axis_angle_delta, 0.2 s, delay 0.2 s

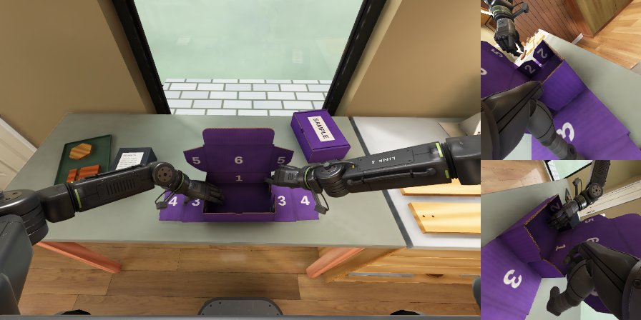R 476 -128 948, 45 -1 -89, 15 99 7, 29, tips 12 10 91, 13 67 91, 6 36 61, -8 34 52, -18 33 48. L 444 128 865, 2 -1 -100, -2 100 -1, 81, tips 12 23 96, 18 -102 96, 3 -104 97, -10 -103 94, -24 -100 76. Base. Head 0 52. Camera 125 0 1520, 62 0 -79, 0 -100 0

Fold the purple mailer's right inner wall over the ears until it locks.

right position: -0.4 -7.7 -1.6; rotation: 0.35 0.51 -0.79 22.1; gripper: 2.8; thumb: 0.1 0.1 -0.1; index: 0.0 0.0 0.0; middle: 0.0 0.0 0.0; ring: 0.0 0.0 0.3; little: 0.1 0.0 0.2
left position: -0.2 0.2 -1.2; rotation: 0.77 0.64 -0.06 1.3; thumb: -0.1 0.1 0.0; index: 0.0 0.0 0.0; middle: -0.1 0.4 0.2; ring: 0.0 0.0 0.0; little: 0.0 0.0 0.0
base: 0.0 0.0 0.0
